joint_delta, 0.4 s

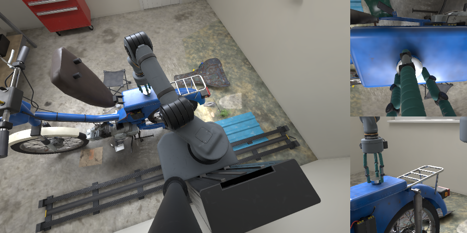R joints -35 20 66 84 -9 35 144, 600 199 26, 0 0 -100, -67 74 0, 58. Torso joints 787. Camera -4 152 852, 38 -11 -92, -28 -96 0

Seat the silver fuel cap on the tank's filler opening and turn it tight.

R499501501501501498505512
